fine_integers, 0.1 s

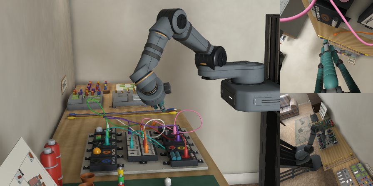R 431 46 111, -27 -79 -56, 46 41 -79, 23. Camera 596 1640 515, -5 -98 -21, -100 6 -3
43137,4627,11051,-8617,-26245,14736,2275

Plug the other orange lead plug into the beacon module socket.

42675,2815,9151,-6637,-25670,14697,2276
